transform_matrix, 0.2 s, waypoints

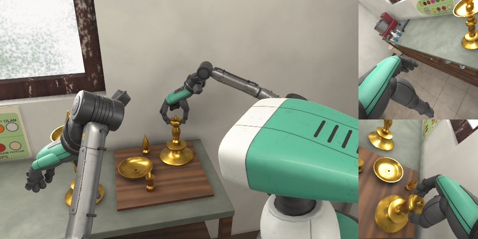R 528 -464 962, -1 0 -100, 97 25 -1, 42, tips 16 18 124, 24 75 125, 6 76 125, -10 42 56, -22 42 51. L 520 133 1137, 0 0 -100, -100 0 0, 96, tips 15 12 123, 21 -106 124, 4 -106 125, -13 -107 122, -28 -104 102. Base. Camera 144 514 1568, 31 -81 -50, -94 -35 -1
right matrix: -0.249 0.969 -0.007 0.528 0.969 0.249 -0.004 -0.464 -0.002 -0.008 -1.000 0.962; gripper: 0.042; thumb: 0.016 0.018 0.124; index: 0.024 0.075 0.125; middle: 0.006 0.076 0.125; ring: -0.010 0.042 0.056; little: -0.022 0.042 0.051
left matrix: -0.001 -1.000 -0.001 0.520 -1.000 0.001 0.003 0.133 -0.003 0.001 -1.000 1.137; gripper: 0.096; thumb: 0.015 0.012 0.123; index: 0.021 -0.106 0.124; middle: 0.004 -0.106 0.125; ring: -0.013 -0.107 0.122; little: -0.028 -0.104 0.102
base: 0.000 0.000 0.000

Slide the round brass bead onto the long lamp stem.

right matrix: -0.248 0.969 -0.006 0.528 0.969 0.248 -0.004 -0.464 -0.002 -0.006 -1.000 0.962; gripper: 0.027; thumb: 0.017 0.042 0.119; index: 0.021 0.063 0.123; middle: 0.006 0.066 0.123; ring: -0.010 0.043 0.056; little: -0.022 0.042 0.050
